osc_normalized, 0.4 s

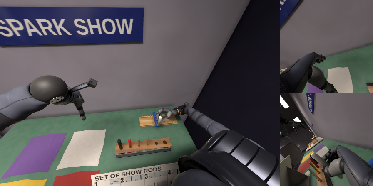R 379 -356 981, -31 91 -27, 93 35 12, 14, tips 15 34 125, 22 63 124, 3 62 123, -13 71 122, -27 72 110. L 518 47 1204, 0 0 -100, -100 0 0, 96, tips 15 12 123, 21 -106 124, 4 -106 125, -13 -107 122, -28 -104 102. Base. Head -30 40. Camera 124 -43 1551, 66 -39 -64, -50 -86 0

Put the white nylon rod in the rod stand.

[-0.196, 0.108, 0.018, 0.247, 0.198, -0.133, 1.00, 0.000, 0.000, 0.000, 0.000, 0.000, 0.000, 0.000, 0.000, 0.000, 0.000, 0.000, 0.000, 0.000, 0.000, 0.000, 0.000, 0.000, 0.000, 0.000, 0.000, 0.000, -1.00, 0.000, 0.000, 0.000, 0.000, 0.000, 0.000, 0.000, 0.000, 0.000, 0.000, 0.000, 0.000, 0.000, 0.000, 0.000, 0.000, 0.000, 0.000, 0.000, 0.000]
